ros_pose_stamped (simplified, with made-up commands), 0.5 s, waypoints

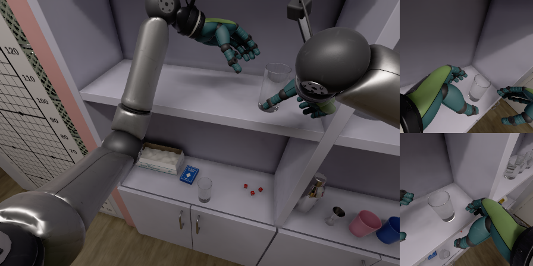R 552 60 601, 32 50 -80, 76 -64 -9, 84, tips 16 -3 124, 21 96 126, 4 96 126, -12 96 122, -28 97 106. L 610 183 654, -2 -74 -67, -100 7 -5, 84, tips 15 3 124, 21 -96 126, 4 -96 126, -13 -96 122, -27 -97 106. Camera 123 41 858, 65 36 -67, 49 -87 0
right_pose: {position: {x: 0.5522, y: 0.0603, z: 0.6006}, orientation: {x: -0.868, y: -0.385, z: -0.262, w: 0.171}}
right_gripper: {position: 0.0838}
right_thumb: {thumb_x: 0.0155, thumb_y: -0.0025, thumb_z: 0.1242}
right_index: {index_x: 0.0209, index_y: 0.0961, index_z: 0.1255}
right_middle: {middle_x: 0.0040, middle_y: 0.0965, middle_z: 0.1255}
right_ring: {ring_x: -0.0124, ring_y: 0.0962, ring_z: 0.1217}
right_little: {little_x: -0.0277, little_y: 0.0971, little_z: 0.1061}
left_pose: {position: {x: 0.6096, y: 0.1833, z: 0.6545}, orientation: {x: 0.615, y: -0.676, z: 0.292, w: 0.283}}
left_gripper: {position: 0.0837}
left_thumb: {thumb_x: 0.0149, thumb_y: 0.0027, thumb_z: 0.1243}
left_index: {index_x: 0.0214, index_y: -0.0959, index_z: 0.1256}
left_middle: {middle_x: 0.0038, middle_y: -0.0961, middle_z: 0.1256}
left_ring: {ring_x: -0.0126, ring_y: -0.0964, ring_z: 0.1217}
left_little: {little_x: -0.0274, little_y: -0.0970, little_z: 0.1061}

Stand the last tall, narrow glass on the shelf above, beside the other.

right_pose: {position: {x: 0.4980, y: 0.0391, z: 0.5488}, orientation: {x: -0.818, y: -0.472, z: -0.201, w: 0.260}}
right_gripper: {position: 0.0837}
right_thumb: {thumb_x: 0.0160, thumb_y: -0.0027, thumb_z: 0.1244}
right_index: {index_x: 0.0211, index_y: 0.0952, index_z: 0.1255}
right_middle: {middle_x: 0.0040, middle_y: 0.0963, middle_z: 0.1255}
right_ring: {ring_x: -0.0123, ring_y: 0.0964, ring_z: 0.1217}
right_little: {little_x: -0.0275, little_y: 0.0972, little_z: 0.1064}
left_pose: {position: {x: 0.4982, y: 0.1341, z: 0.5929}, orientation: {x: 0.727, y: -0.590, z: 0.308, w: 0.167}}
left_gripper: {position: 0.0841}
left_thumb: {thumb_x: 0.0150, thumb_y: 0.0027, thumb_z: 0.1246}
left_index: {index_x: 0.0214, index_y: -0.0961, index_z: 0.1256}
left_middle: {middle_x: 0.0038, middle_y: -0.0955, middle_z: 0.1256}
left_ring: {ring_x: -0.0126, ring_y: -0.0966, ring_z: 0.1217}
left_little: {little_x: -0.0274, little_y: -0.0972, little_z: 0.1062}
